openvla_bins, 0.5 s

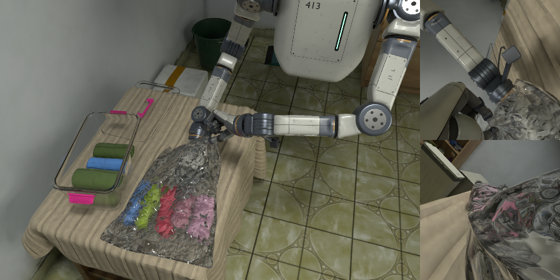R -56 142 1187, -15 89 43, -15 40 -90, 28, tips 56 104 74, 26 142 99, 4 152 104, -17 144 99, -40 123 85. L -10 -2 1098, -74 54 40, 14 71 -69, 0, tips 15 -41 122, 18 -54 124, 6 -45 62, -10 -43 56, -22 -42 51. Camera 1458, -2 -69 -72

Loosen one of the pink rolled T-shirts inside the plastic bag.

127 127 120 114 129 116 64 128 128 128 129 129 127 128 129 126 128 129 125 128 128 128 128 128 128 128 128 128 0 128 128 128 128 128 128 128 128 128 128 128 128 128 128 128
